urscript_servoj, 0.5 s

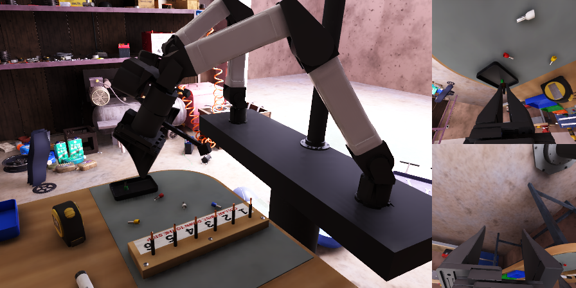R joints -6 -2 129 33 81 -28, 348 -323 38, 35 13 -93, -40 92 -3, 75. L joints 30 35 79 37 90 -1, 493 50 57, 42 -25 -87, 51 86 1, 8. Camera 621 687 382, -40 -84 -38, -90 43 1
servoj([-0.1066, -0.0426, 2.2600, 0.5735, 1.4051, -0.4924]) # right
rq_move(0) # right
servoj([0.5255, 0.6051, 1.3812, 0.6427, 1.5700, -0.0152]) # left
rq_move(227) # left

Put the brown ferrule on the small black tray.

servoj([0.5737, 0.6791, 1.3510, 0.6109, 1.5824, -0.0051]) # left
rq_move(240) # left
